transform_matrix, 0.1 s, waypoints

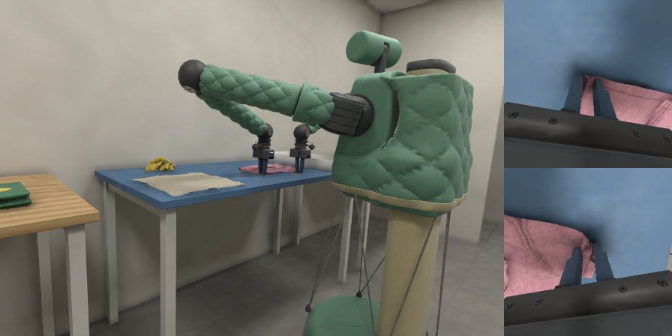R 501 -121 814, 0 0 -100, -100 0 0, 18. L 566 105 815, 0 0 -100, 100 0 0, 17. Base. Camera -431 1152 1040, 71 -69 -14, -69 -72 4
right matrix: 0.000 -1.000 -0.004 0.501 -1.000 0.000 0.004 -0.121 -0.004 0.004 -1.000 0.814; gripper: 0.018
left matrix: -0.004 1.000 -0.002 0.566 1.000 0.004 0.003 0.105 0.003 -0.002 -1.000 0.815; gripper: 0.017
base: 0.000 0.000 0.000

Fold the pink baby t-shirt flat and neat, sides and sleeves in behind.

right matrix: -0.009 -1.000 0.002 0.503 -1.000 0.009 -0.003 -0.121 0.003 -0.002 -1.000 0.813
left matrix: -0.003 1.000 0.002 0.569 1.000 0.003 -0.006 0.105 -0.007 0.002 -1.000 0.813
base: 0.001 0.000 -0.001
